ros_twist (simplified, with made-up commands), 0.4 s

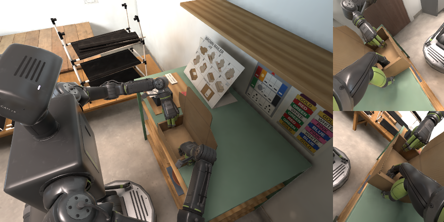R 453 -43 797, 0 -1 -100, -1 100 -1, 46, tips 15 16 125, 24 78 125, 6 77 125, -10 41 66, -21 39 60. L 457 171 831, 4 -1 -100, -1 100 -1, 24, tips 15 -27 125, 23 -66 125, 6 -66 125, -10 -38 65, -21 -39 59. Base. Camera 206 -403 1611, 26 62 -74, 92 -39 -1

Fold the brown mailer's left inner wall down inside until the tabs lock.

right_twist: {linear: {x: 0.011, y: -0.004, z: 0.066}, angular: {x: 0.03, y: 0.01, z: 0.01}}
right_gripper: {position: 0.035}
right_thumb: {thumb_x: 0.002, thumb_y: 0.013, thumb_z: -0.002}
right_index: {index_x: -0.004, index_y: -0.007, index_z: 0.000}
right_middle: {middle_x: 0.000, middle_y: -0.005, middle_z: -0.001}
right_ring: {ring_x: 0.000, ring_y: 0.000, ring_z: -0.008}
right_little: {little_x: 0.000, little_y: 0.002, little_z: -0.007}
left_twist: {linear: {x: 0.000, y: 0.000, z: 0.000}, angular: {x: 0.00, y: 0.00, z: 0.00}}
left_gripper: {position: 0.024}
left_thumb: {thumb_x: 0.000, thumb_y: 0.000, thumb_z: 0.000}
left_index: {index_x: 0.000, index_y: 0.000, index_z: 0.000}
left_middle: {middle_x: 0.000, middle_y: 0.000, middle_z: 0.000}
left_ring: {ring_x: 0.000, ring_y: -0.003, ring_z: 0.003}
left_little: {little_x: 0.000, little_y: 0.000, little_z: 0.000}
cmd_vel: {linear: {x: 0.000, y: 0.000}, angular: {z: 0.000}}
